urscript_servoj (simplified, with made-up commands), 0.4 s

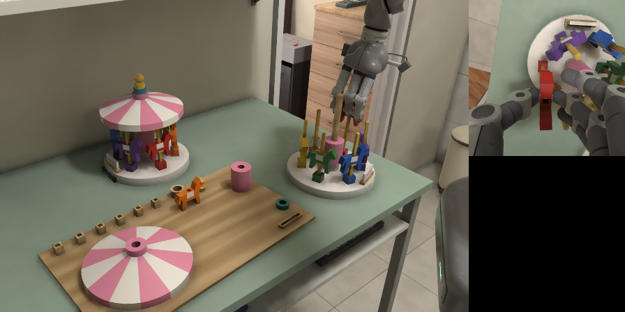R joints 65 38 0 90 -6 61 -164, 344 -535 171, 13 6 -99, 25 97 9, 12, tips 0 -20 176, 30 27 178, 0 15 178, -30 28 178. Torso joints 831. Base. Camera 273 569 635, 29 -82 -50, -94 -34 1
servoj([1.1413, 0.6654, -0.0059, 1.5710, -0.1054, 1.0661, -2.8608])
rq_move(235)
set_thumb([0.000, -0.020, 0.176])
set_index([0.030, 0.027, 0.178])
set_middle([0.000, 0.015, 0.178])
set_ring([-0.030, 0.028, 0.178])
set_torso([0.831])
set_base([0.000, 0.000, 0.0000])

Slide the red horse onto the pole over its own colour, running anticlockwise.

servoj([1.1830, 0.7432, 0.0596, 1.5844, -0.1160, 0.9512, -2.8009])
rq_move(255)
set_thumb([0.000, -0.015, 0.175])
set_index([0.030, 0.027, 0.179])
set_middle([0.000, 0.008, 0.176])
set_ring([-0.030, 0.027, 0.178])
set_base([0.000, 0.000, -0.0001])
